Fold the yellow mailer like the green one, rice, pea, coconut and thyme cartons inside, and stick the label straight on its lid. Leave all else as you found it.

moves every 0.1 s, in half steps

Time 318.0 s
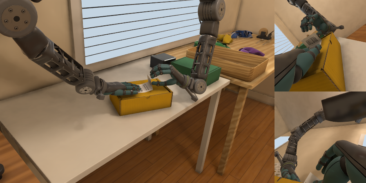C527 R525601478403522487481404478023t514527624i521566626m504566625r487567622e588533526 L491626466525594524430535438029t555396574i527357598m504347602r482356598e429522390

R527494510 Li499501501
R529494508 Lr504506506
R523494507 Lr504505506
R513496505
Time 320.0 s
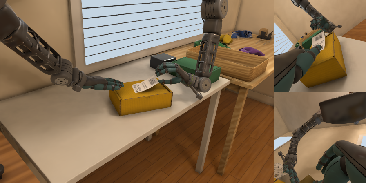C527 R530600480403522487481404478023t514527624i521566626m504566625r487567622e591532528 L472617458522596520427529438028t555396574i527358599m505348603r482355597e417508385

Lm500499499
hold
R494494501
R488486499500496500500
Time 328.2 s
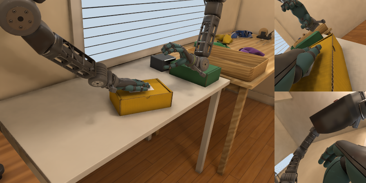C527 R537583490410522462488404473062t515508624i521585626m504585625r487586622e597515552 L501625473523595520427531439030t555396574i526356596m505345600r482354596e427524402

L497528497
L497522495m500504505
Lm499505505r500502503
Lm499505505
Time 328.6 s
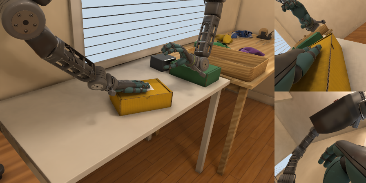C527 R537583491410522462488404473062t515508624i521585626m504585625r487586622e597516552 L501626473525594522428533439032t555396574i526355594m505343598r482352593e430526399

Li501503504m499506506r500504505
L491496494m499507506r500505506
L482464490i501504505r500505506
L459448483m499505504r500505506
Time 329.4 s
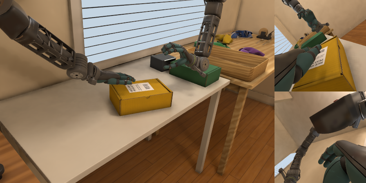C527 R538583490410522462488404473062t515508624i521585626m504585625r487586622e597516552 L482614465522596519427529439028t555396574i526357597m505349604r482356598e416511393

L413470465m500498499
L416470463
L413470465
L434478473
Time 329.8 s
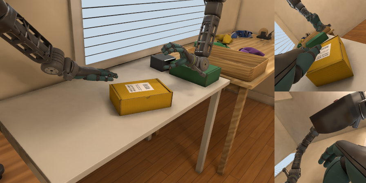C527 R538583491410522462488404473062t515508624i521585626m504585625r487586622e597516552 L463607457522596519427529439029t555396574i527357597m505346602r482356597e412500383

L468490487
Lm500500499
hold
L500500500
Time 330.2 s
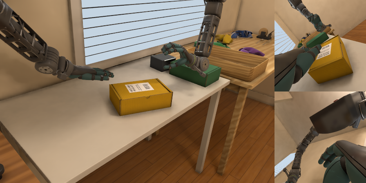C527 R538583491410522462488405473062t515508624i521585626m504585625r487586622e597516552 L461607456522596519426529439029t555396574i527357597m505347602r482356597e412498381

hold
hold
Lm500500501
hold
hold
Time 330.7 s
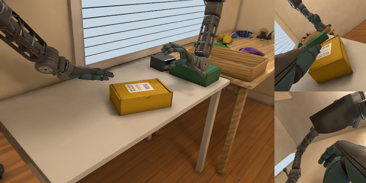C527 R538583490410522462488405473062t515508624i521585626m504585625r487586622e597516552 L461607456522596519426529439029t555396574i527357597m505346602r482356597e412498381

hold
Lm500500499
hold
Lm500500499
hold
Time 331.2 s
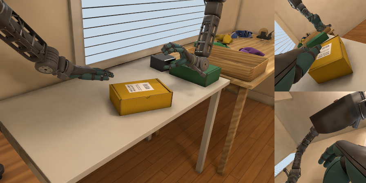C527 R538583490410522462488404473062t515508624i521585626m504585625r487586622e597516552 L461607456522596519426529439029t555396574i527357597m505347601r482356597e412498381

hold
hold
hold
hold
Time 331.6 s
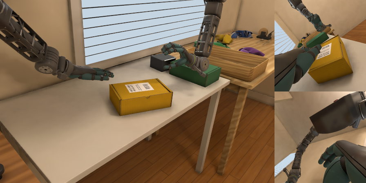C527 R538583490410522462488404473062t515508624i521585626m504585625r487586622e597516552 L461607456522596519426529439029t555396574i527357597m505347601r482356597e412498381

done
